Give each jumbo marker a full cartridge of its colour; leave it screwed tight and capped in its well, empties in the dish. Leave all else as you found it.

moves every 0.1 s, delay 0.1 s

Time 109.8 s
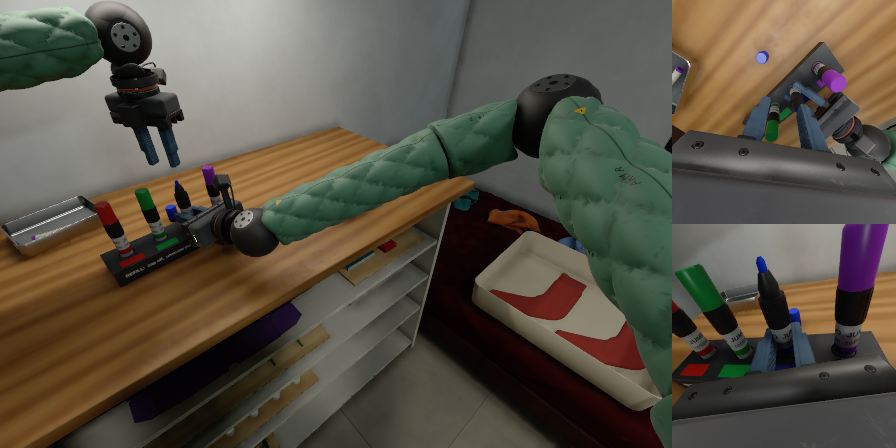C537 R424595387416517552552499585020e586536363 L422568390500600500596500472036e335525299

L511523491500521500500
L505535495500509500500
L502538498
L501531499
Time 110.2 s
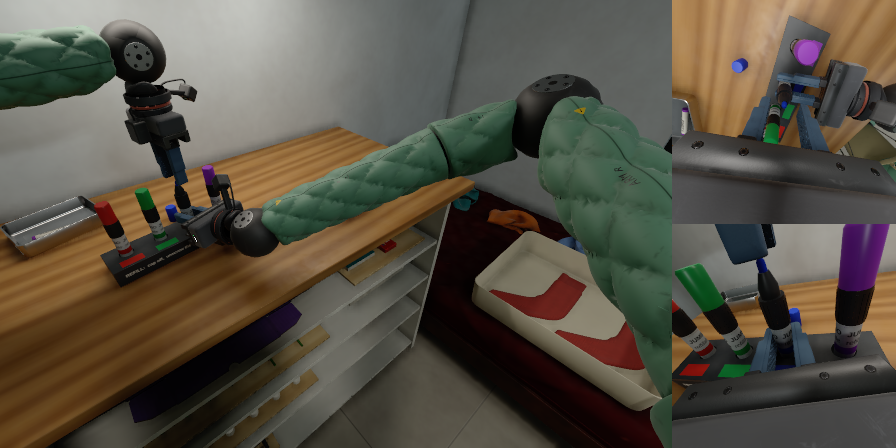C537 R424595387416517552552499585020e586536363 L427576385499600500580501439036e334529300

L501521499e501508504
L501510498500500500500
L501504498
hold
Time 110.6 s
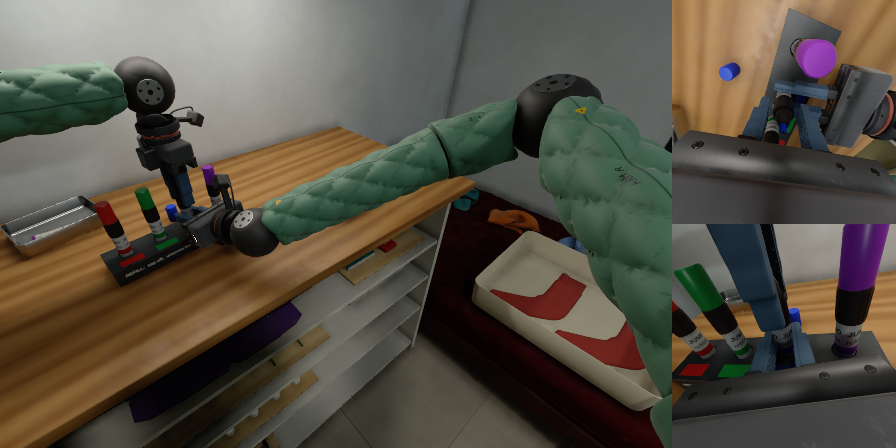C537 R424595387416517552552499585020e586536363 L427587385500600500579500439036e334532300

hold
hold
L501498500500498500464
L501498500500493500500
L501498500500475500500
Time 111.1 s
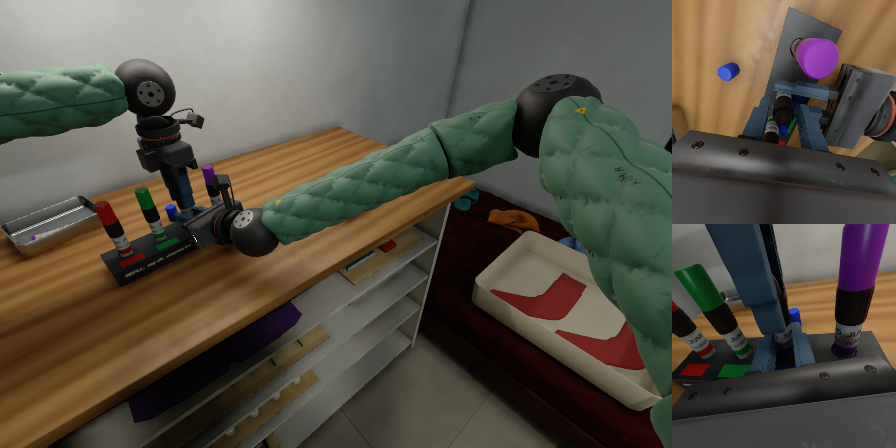C537 R424595387416517552552499585020e586536363 L427587385500600500581500441036e334532301

L501498500500456500500e502498503
L501498499500447500500
L501497499500445500500e503496503
L501498499500445500500
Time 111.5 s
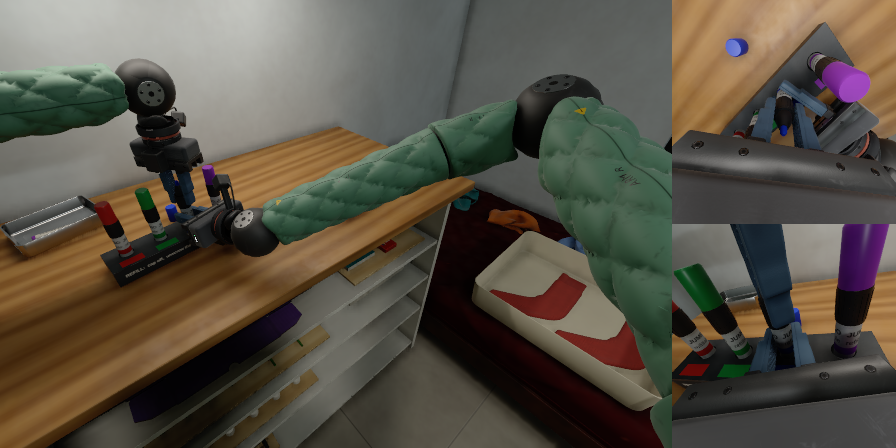C537 R424595387416517551552500585020e586536363 L427587385500600500600500499023e334531300

L501498499501444500500e503496503
L501498499501446500500
L501498499500444500500e503496503
L501498499500444500500
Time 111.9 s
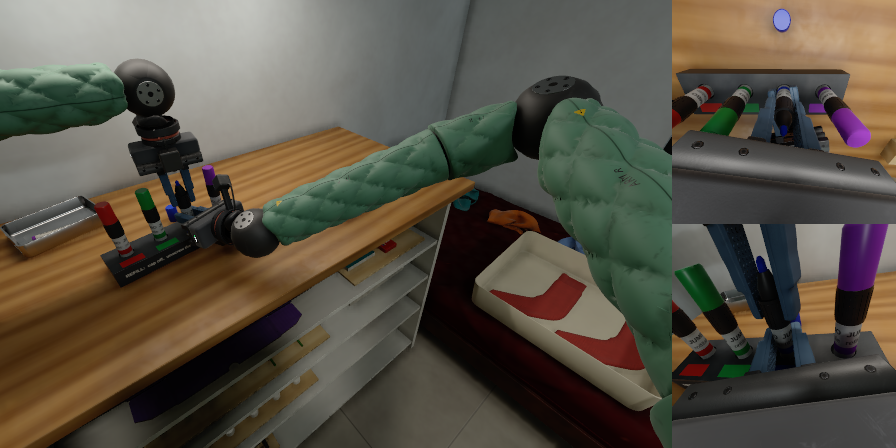C537 R424596387416517552552499585020e586536363 L427587385500600500570500572023e334529300

L502498500500445501500e504496505
R500498499500500500500 L502498500500444501500
L501498500500445500500e504496504
L501498499500445500500
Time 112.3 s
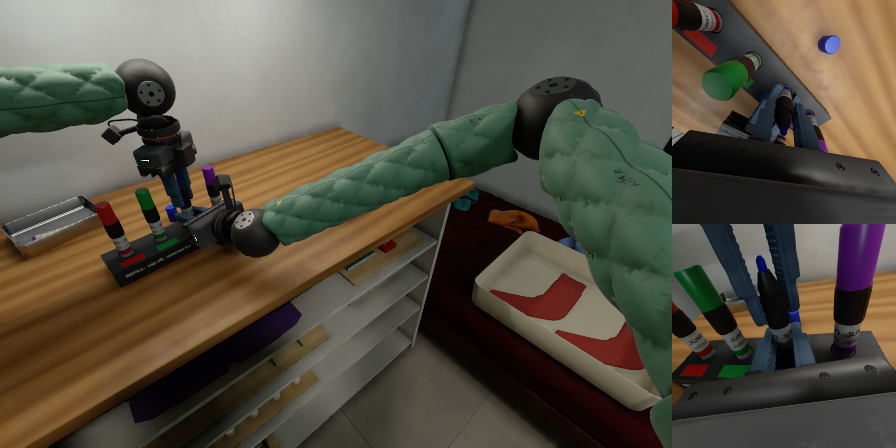C537 R424596387416517552552500585020e587537363 L427587385500600500497500600023e335527300

R500498498 L501498499500444500500e503495503
L501498499500445500500
L502498500500445501500e504494504
L502498500500445501500
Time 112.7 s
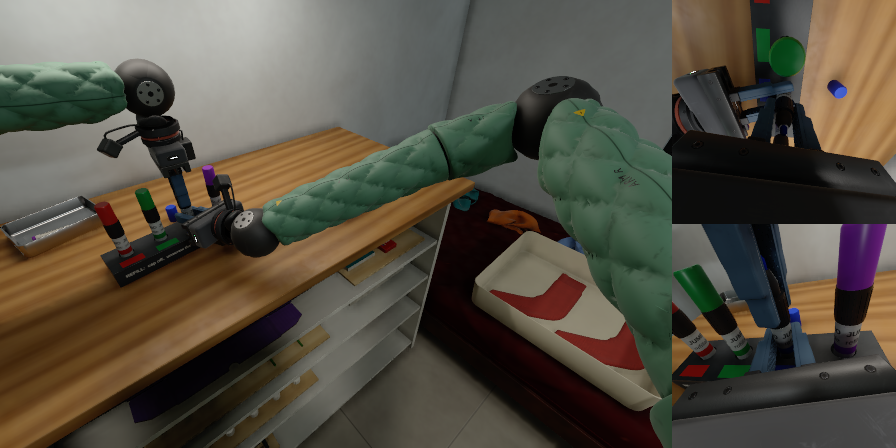C537 R424596387416517552552500585020e586536363 L427587385500600500425500567023e335525299

L502498500500445500500e504495504
L501498500501445500500
L501498499500445500500e503496503
L501498500500444500500
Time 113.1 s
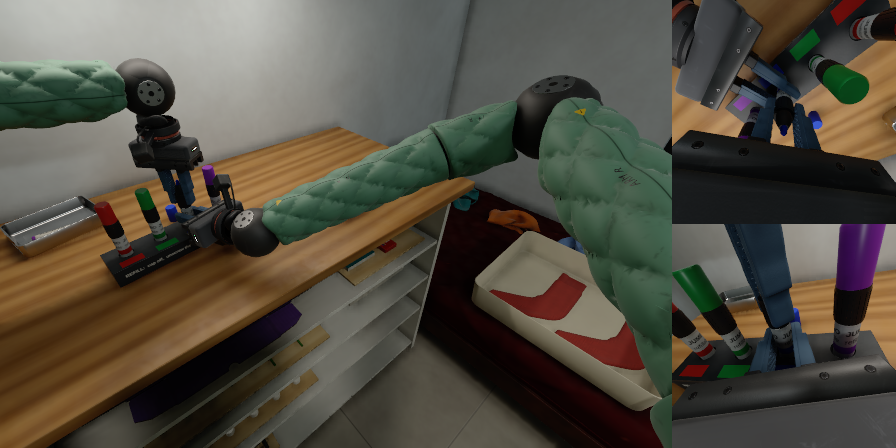C537 R424596387416517552552500585020e586536363 L427587385500600500400500492023e335522299

L501498500500443501500e504494504
L501498500500443501500
L501498500501443500500e504494503
L501498500501442500500
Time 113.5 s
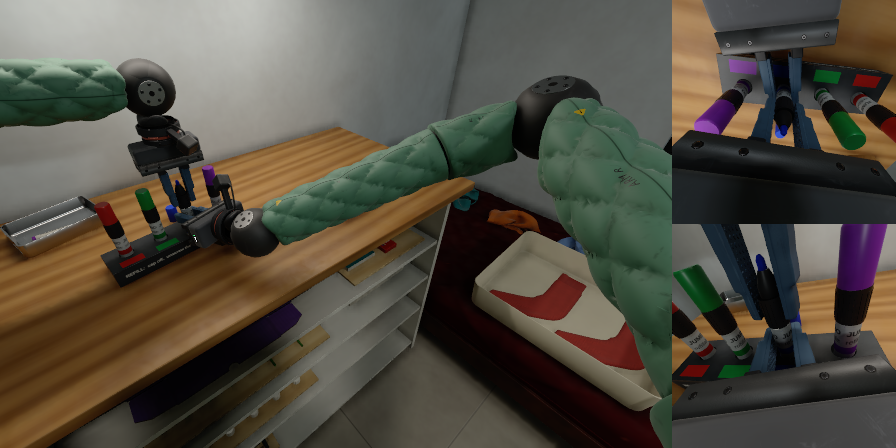C537 R424596387416517552552500585020e586536363 L427587385500600499431500428023e336520299

L500498500500442500500e505493503
L500498500500442500500
L501498500500444501500e505493504
L501498499500461501500
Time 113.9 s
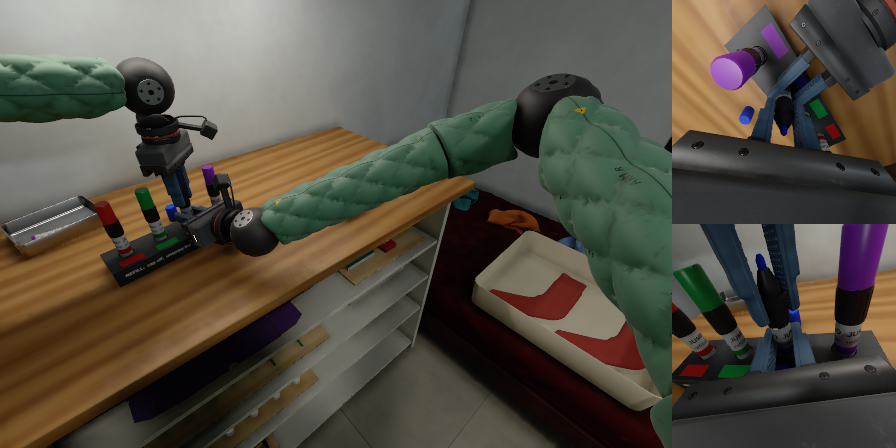C537 R424595387416518551552500585020e586535363 L427586385501600500519500402023e337515298

L501498499500483500500
hold
hold
L501498499500503501511
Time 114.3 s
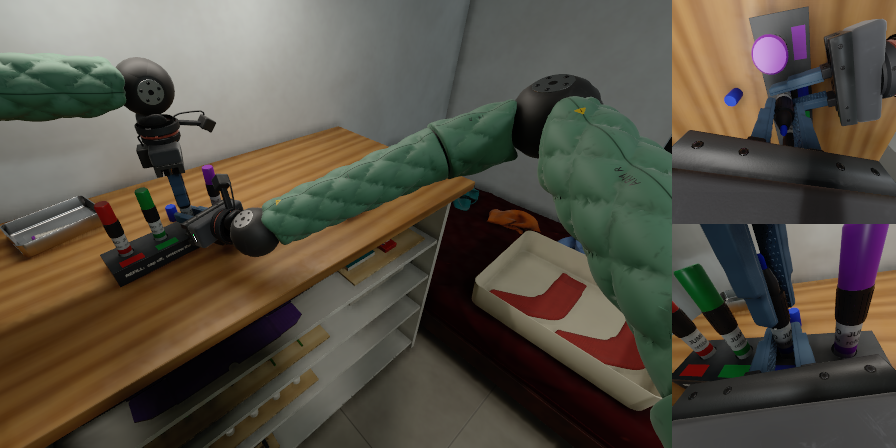C537 R424595387416518552552500585020e586536363 L427586385501600500542500409023e337515298

L501498499500508501500
L501498500500525500500e501505505
L501499499500544500500
L501499499500553500500e500510506
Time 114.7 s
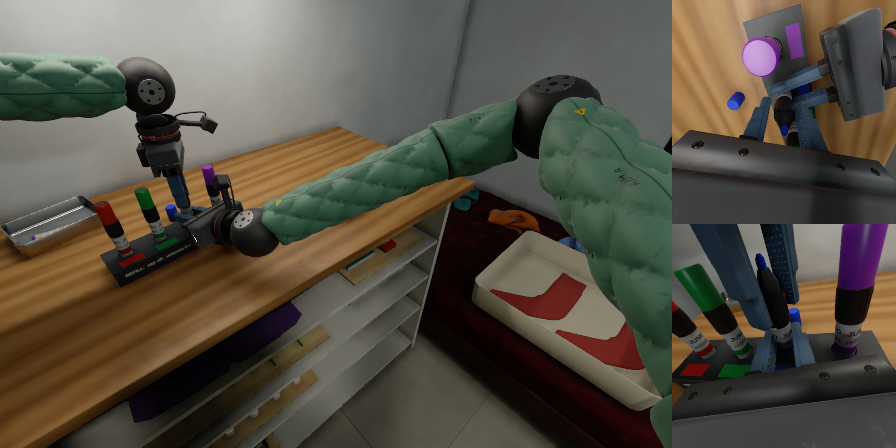C537 R424595387416517552552500585020e586536363 L427586385500600500518500402034e337517298

L501498499500555500500e501508506
L501498499500556500500
L501498499500556500500e500509505
L500499499500555500500
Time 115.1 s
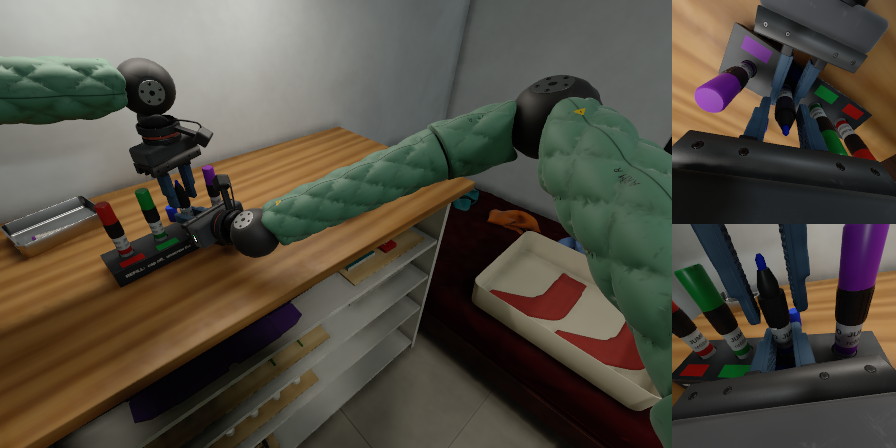C537 R424596387416517552552500585020e586536363 L427587385500600500441500419034e336520299

L501498499500555500500e501508505
L501499499500556500500
L501498499500555500500e501507505
L501498499500556500500
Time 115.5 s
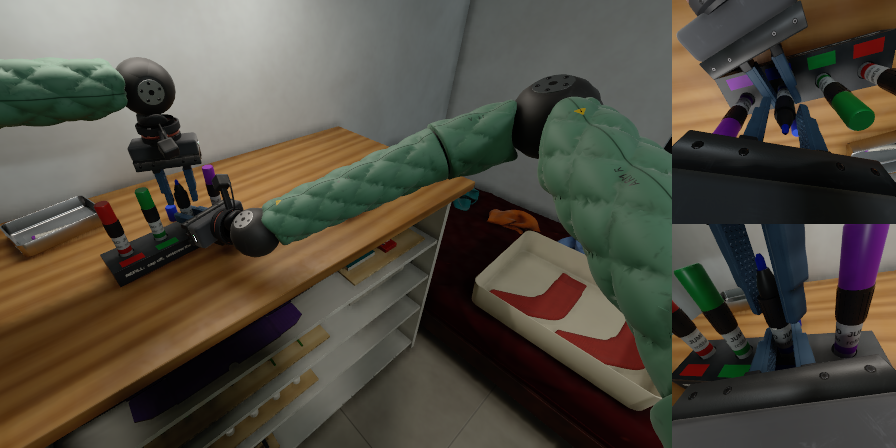C537 R424595387416517552552500585020e586536363 L427586385500600500403500476034e336522299

L501498499500556500500e501506505
L501499499500556500500
L501498499500555500500e501507505
L501499499500556500500
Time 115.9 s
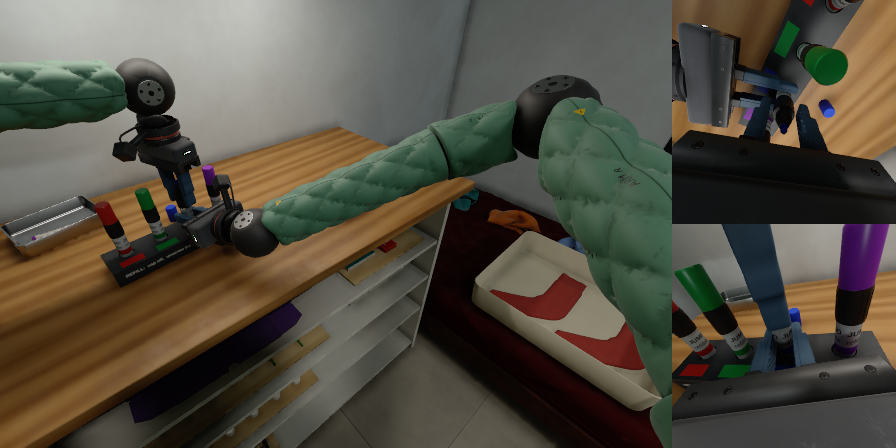C537 R424596387416517552552500585020e586536363 L427587385500600500422500563034e335525299

L501498499501555500500e501507504
L501498499501555500500
L501498499500555500500e502506505
L501498499500556500500
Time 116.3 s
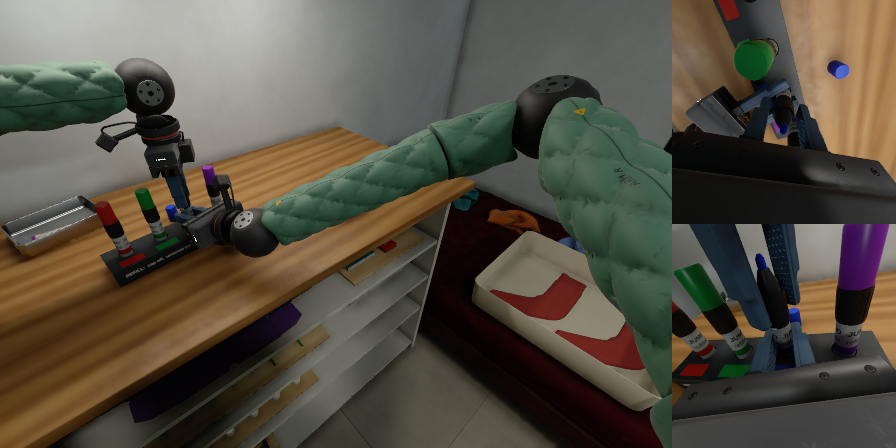C537 R424595387416517552552500585020e586536363 L427587385500600500481500598034e335527299

L501498499500556500500e502505505
L501499499500555500500
L501498499501556500500
L501498499501555500500e501507504
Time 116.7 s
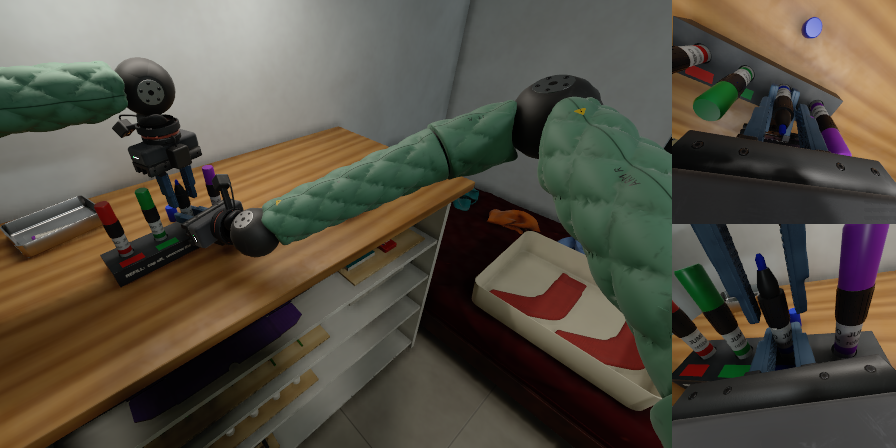C537 R424595387416517552552500585020e586536363 L427587385500600500566500575034e334530300

L500498499500556500500
L501498499500556500500e502505505
L501499499500556500500
L501498499501556500500e502505504
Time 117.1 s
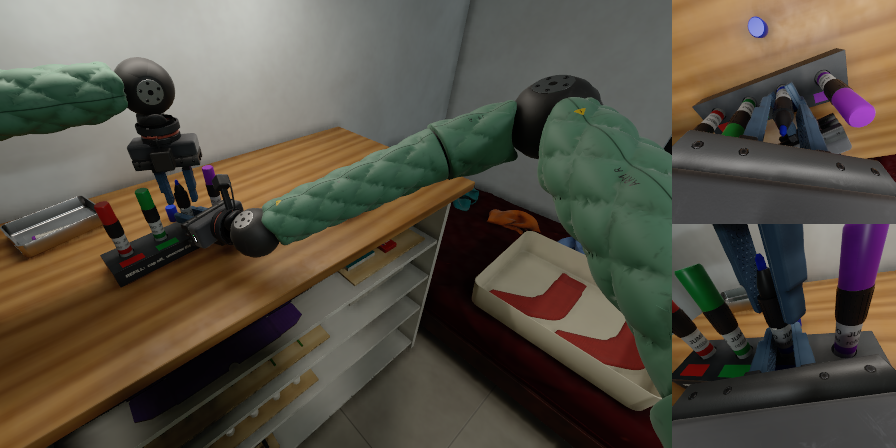C537 R424596387416517552552500585020e586536363 L427587385500600500600500504034e334532300

L501499499500557500500
L501498499500545500500
L501498499500523500500
hold
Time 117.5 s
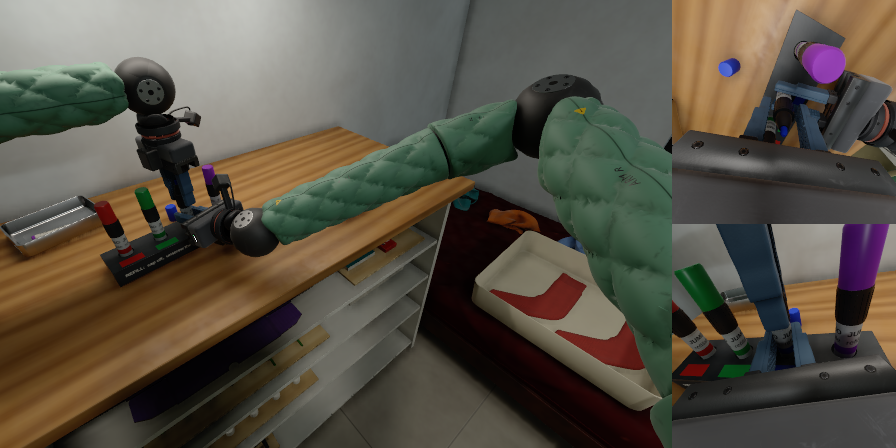C537 R424595387416517552552500585020e586536363 L427586385500600500578500438034e334533301

hold
L501499499501498500466
L501499498501493500500
L501498498500474500500e503496503
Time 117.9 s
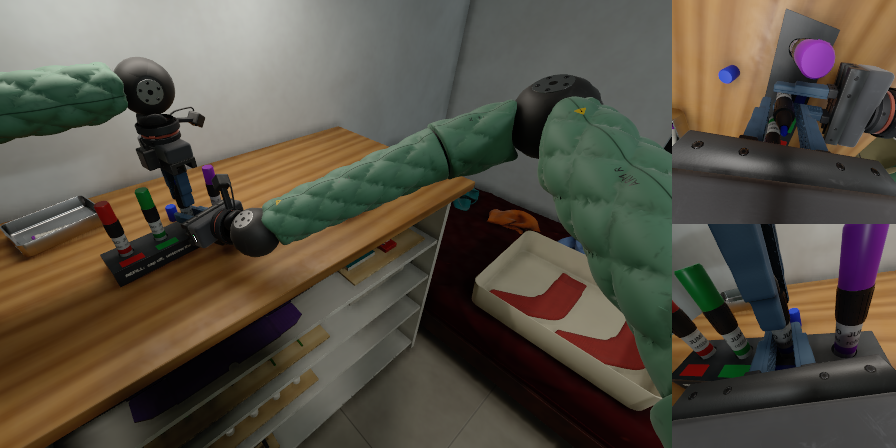C537 R424595387416517552552500585020e586536363 L427587385500600500578500438024e334533300

L501498498500455500500
L501498499500446501500
L501498499499446500500e504497505
L501498499500444500500
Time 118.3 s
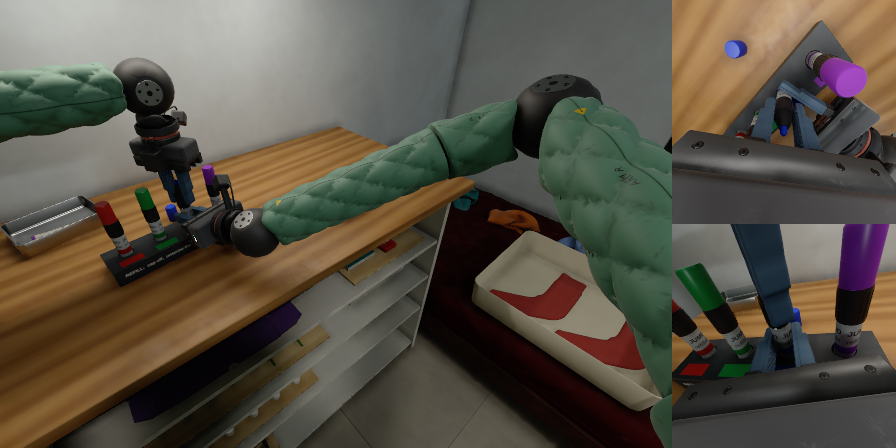C537 R424595387416517552552500585020e586536363 L427586385500600500600500496023e334531300

L501498498500444500500e503495503
L502498498500445500500
L502498499500445500500e504495504
L502498499500443500500
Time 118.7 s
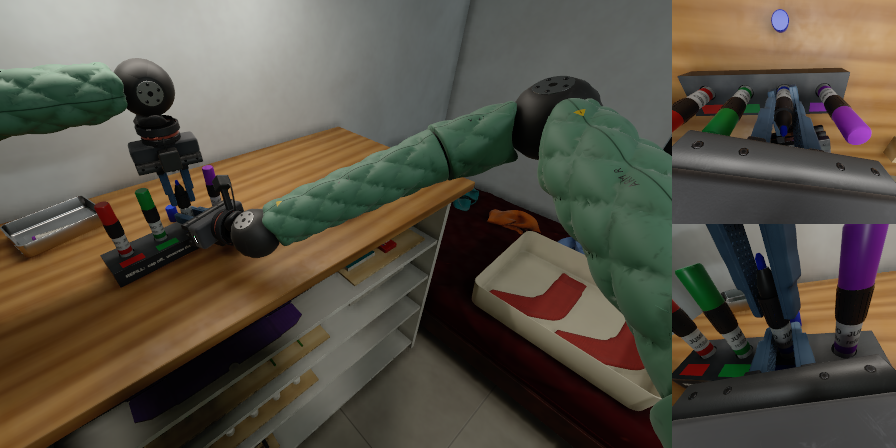C537 R424596387416517552552500585020e587537363 L427587385500600500571500570023e334529300

L501498499500444500500
L501498499500444500500e503498504
L501498499500445500500
L502498499500445500500e504495504
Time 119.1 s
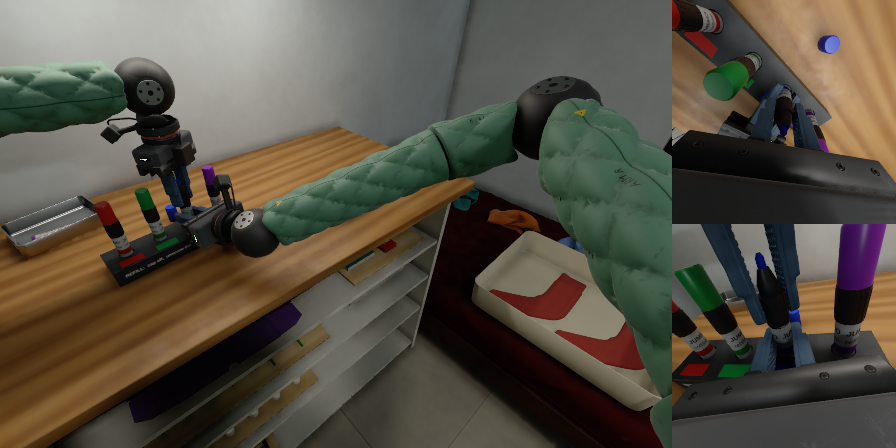C537 R424595387416517552552500585020e587536363 L427587385500600500507500600023e334528300

L502498499500444500500
L502498499500445500500e504495504
L501498499500444500500
L501498499500444500500e504496504
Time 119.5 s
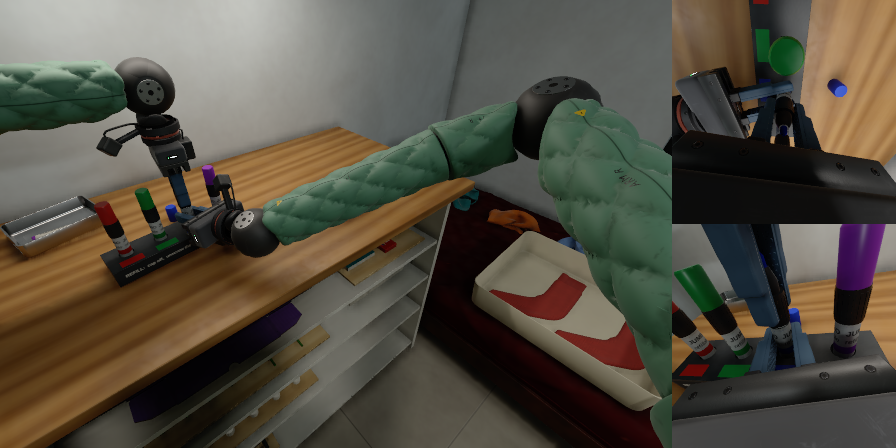C537 R424596387416517552552500585020e587536363 L427587385500600500426500568023e335525299

L502499499500444500500
L502498499500445500500e504496504
L502498499500445500500
L501498499500445500500e504493503
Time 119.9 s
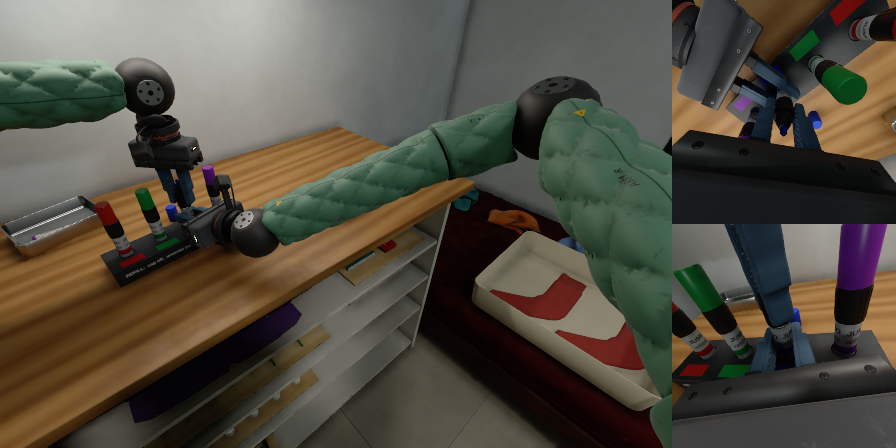C537 R424595387416517552552500585020e587536363 L427586385500600500400500493023e335522299

L501498499500444500500
L501498500500444500500e505493504
L501499500500445500500
L501498499500445500500
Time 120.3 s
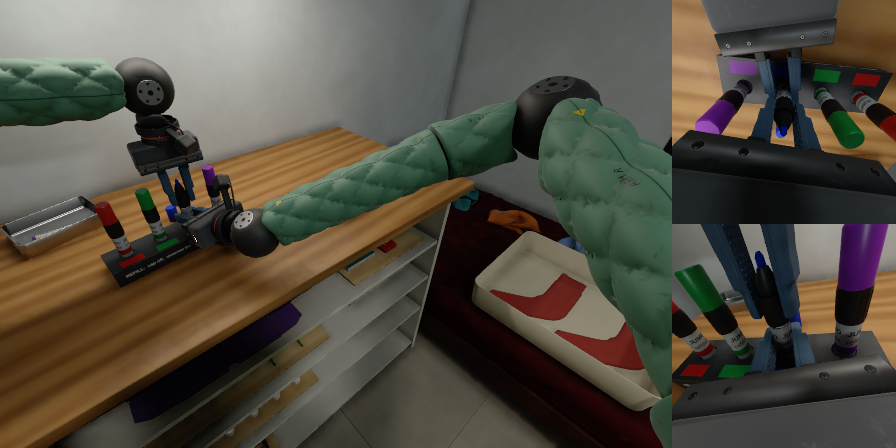C537 R424596387416517552552500585020e586536363 L427587385501600500430500429023e336520298

L501498499500444500500e504495503
L501498499500444500500
L501498499500444500500e505493504
L501498499500455500500
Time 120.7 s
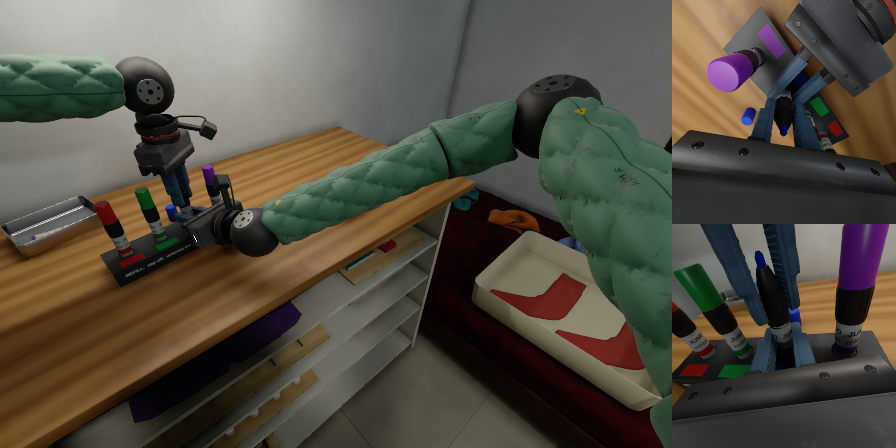C537 R424595387416517551552500585020e586536363 L427586385500600500502500400023e337517298

L501498499500475501500
hold
hold
hold
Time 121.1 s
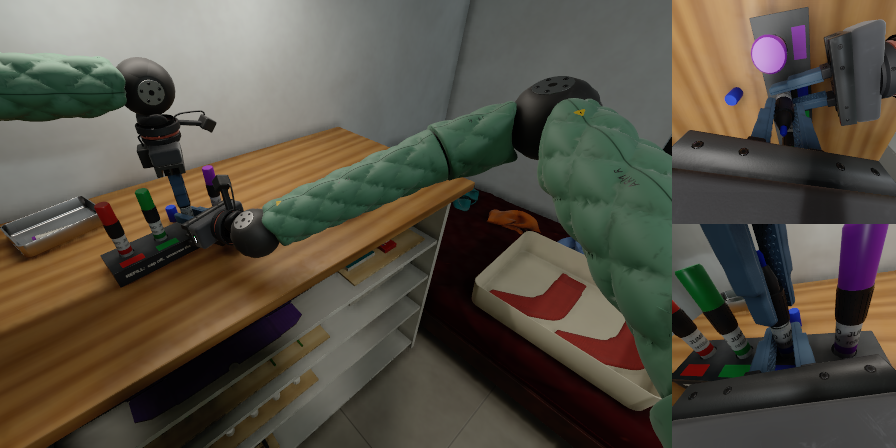C537 R424596387416517552552500585020e586536363 L427586385500600500543500410023e337515298

L501498499500502500510
L501498499500507500500
L501499499500526500500e502505505
L501499499500544500500
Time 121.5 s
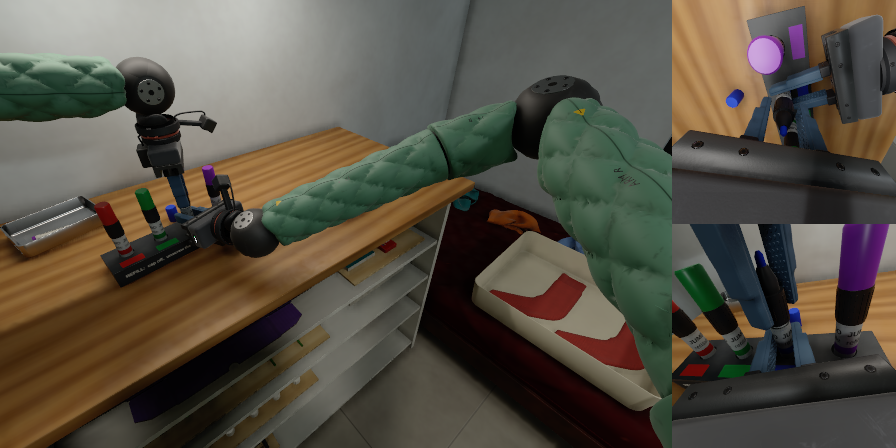C537 R424596387416517552552500585020e586536363 L427586385500600500535500406033e337515298

L501498499500553500500e500509505
L501498499500555500500
L501498499500556500500e500508505
L501499499500556500500
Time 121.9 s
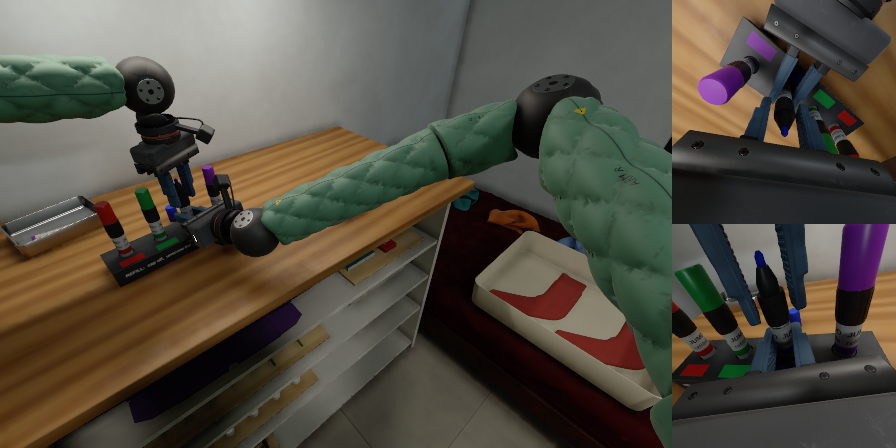C537 R424595387416517552552500585020e586536363 L427586385500600500450500413033e336519298

L501498499500555500500e501508506
L501498499500555500500
L501498499500556500500e501507505
L500499499500555500500
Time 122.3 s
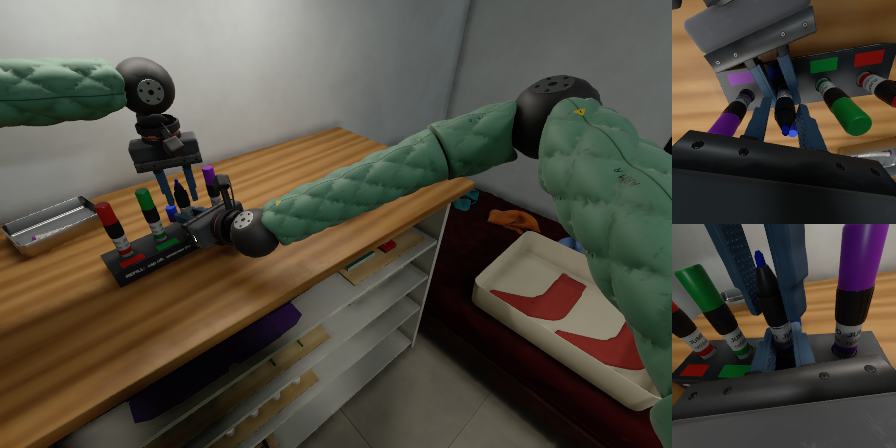C537 R424596387416517552552500585020e586536363 L427586385501600500406500466033e336521299

L501498499501556500500e501508505
L501498499500555500500
L501498499500556500500e502507506
L501498499500556500500
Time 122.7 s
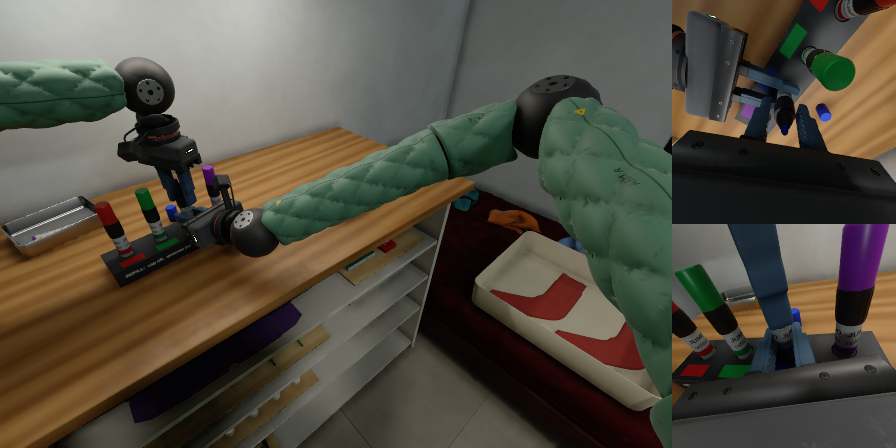C537 R424596387416517552552500585020e586536363 L427586385500600499416501554033e335524299

L501498499501556500500e501506504
L501499499500555500500
L501498499500556500500
L501499499500555500500e501508505
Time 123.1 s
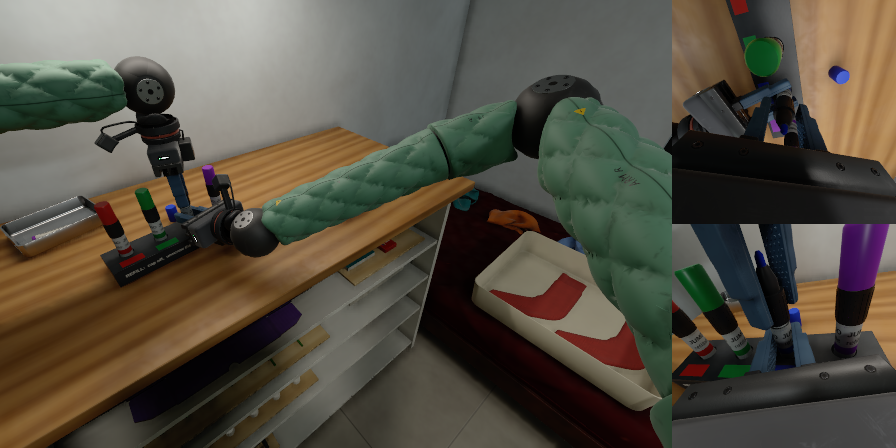C537 R424595387416517552552500585020e586536363 L427586385500600499482501598033e335527300

L501498499501555500500
L501498499501556500500e502506505
L501499499500556500500
L501498499500556500500e502505505
